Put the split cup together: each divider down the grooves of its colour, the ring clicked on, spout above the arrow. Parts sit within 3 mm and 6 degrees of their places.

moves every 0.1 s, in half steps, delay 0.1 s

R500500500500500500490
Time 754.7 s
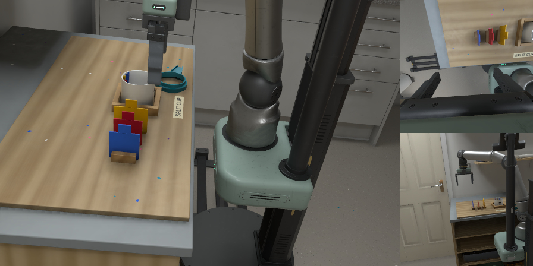C534 R488579416500600500499500600110e535541491

R496506511
R491516526500500500480
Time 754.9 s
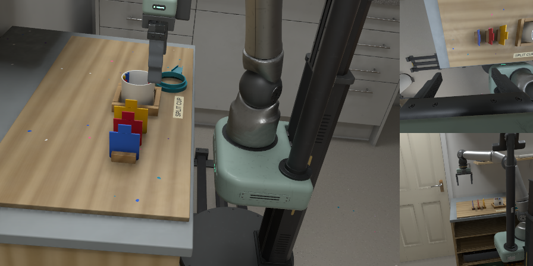C534 R488579416500600500499500600100e535541491

R483526544
R476536558500500500480
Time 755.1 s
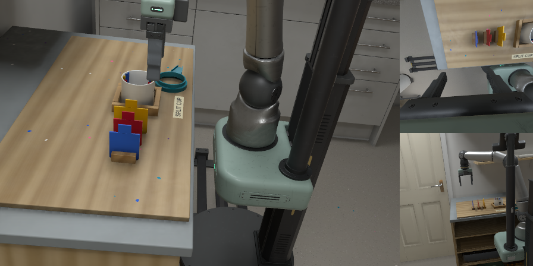C534 R487582420500600500499500600082e536540493

R472542569
R471544576500500500480
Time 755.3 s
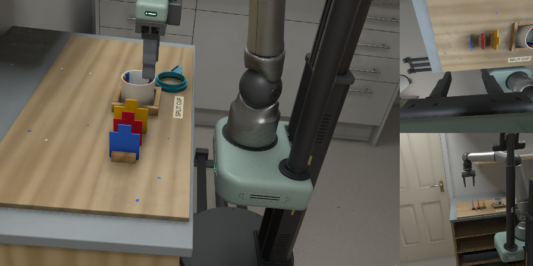C534 R484586427500600500499500600062e538539497

R469546577
R471548576500500500482
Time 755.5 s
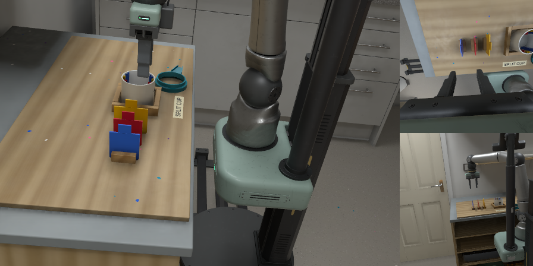C534 R481591436500600500499500600042e541538501

R472554572
R474560568
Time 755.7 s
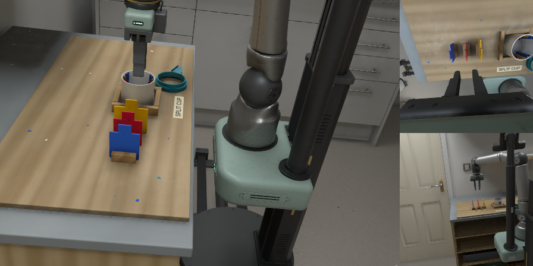C534 R477597444500600500499500600024e543537505

R481562554
R486560536
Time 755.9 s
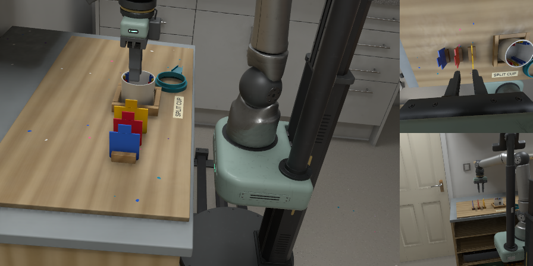C534 R475604451500600500499500600024e545537507

R493550519
R497536508
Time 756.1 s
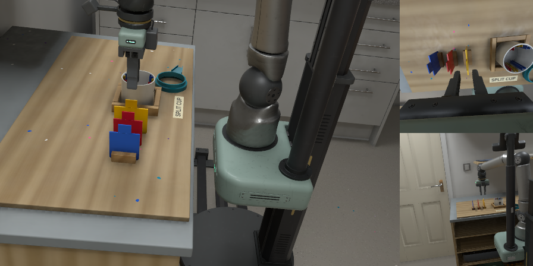C534 R473611454500600500499500600024e545537507

R498520501
R500508500
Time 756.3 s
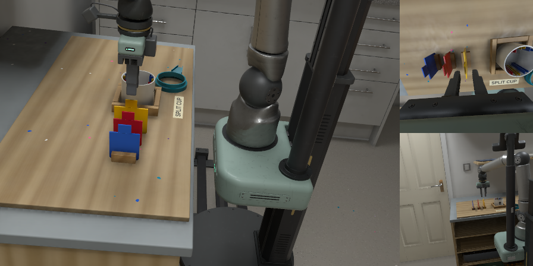C534 R473614455500600500499500600024e545537507

hold
hold
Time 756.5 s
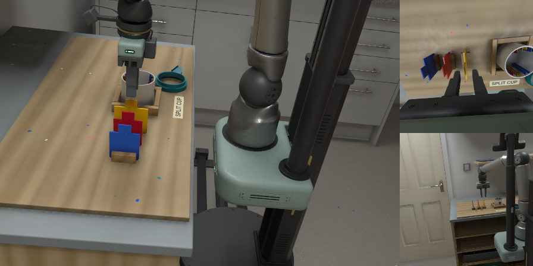C534 R473615455500600500499500600024e545537507

R500502500
R499518498
R499532498500498500500
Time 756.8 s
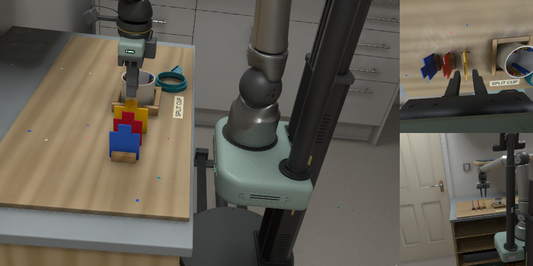C534 R473615455500600500499500600024e545537507

R500534497
R502526499
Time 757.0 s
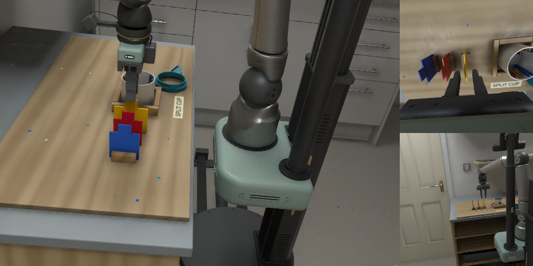C534 R473618455500600500498500600024e544537507

R500518500
R500510500
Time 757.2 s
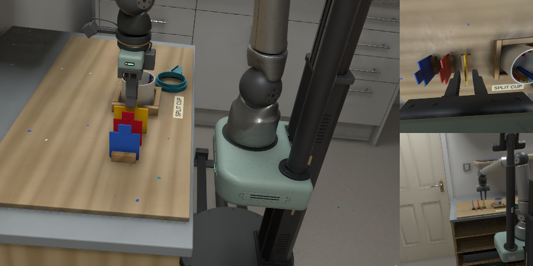C534 R473621455500600500498500600024e543537506

hold
R500500500
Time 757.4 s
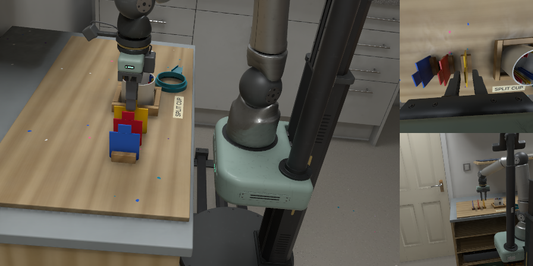C534 R473623455500600500498500600024e543537506

R500500500500500500476
hold
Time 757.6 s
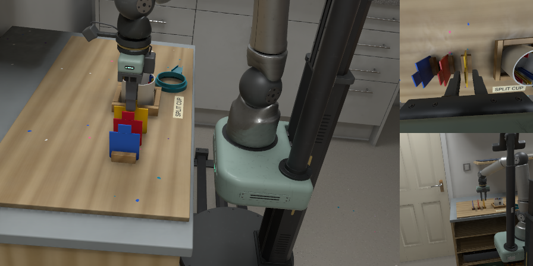C534 R473623455500600500498500600024e543537506

hold
hold
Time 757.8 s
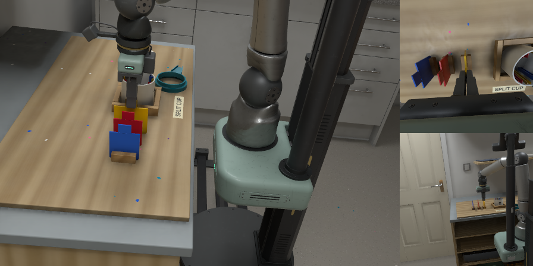C534 R473623455500600500498500600002e543537506

R500496500
R500484500
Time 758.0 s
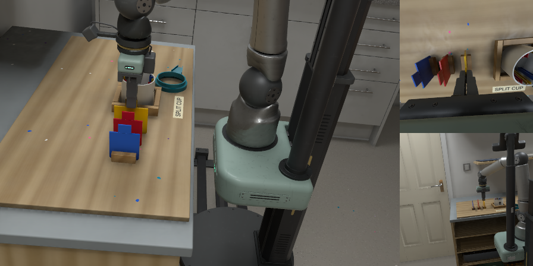C534 R473623455500600500498500600002e543537506

R500468500
R500446500
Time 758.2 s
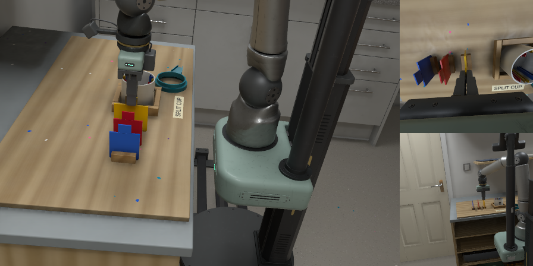C534 R473620455500600500498500600002e543537506

R501428504
R500422521
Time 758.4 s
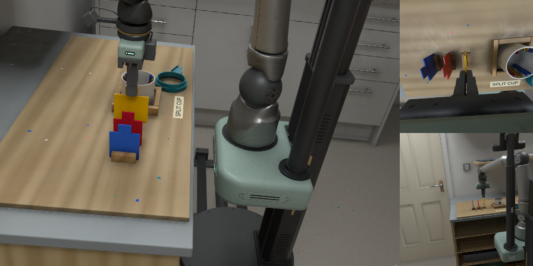C534 R473613455500600500498500600002e544537507

R499424541
R498446568
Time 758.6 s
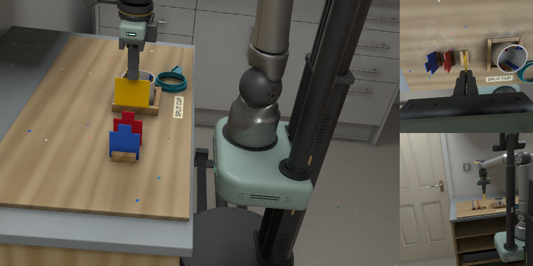C534 R473604458500600500498500600002e547537509

R498472586
R498490595
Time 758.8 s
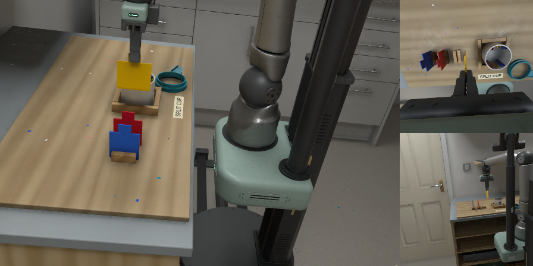C534 R473599466500600500498500600002e550536511

R499500594
R499506581
